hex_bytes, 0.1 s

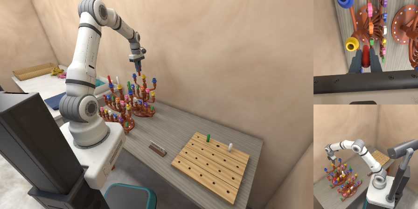R -161 329 1040, 1 100 0, -62 0 -78, 15. Base. Camera 667, -4 53 85, 100 8 0

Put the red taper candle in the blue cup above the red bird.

6EB79E7AD800800800FFD800800800
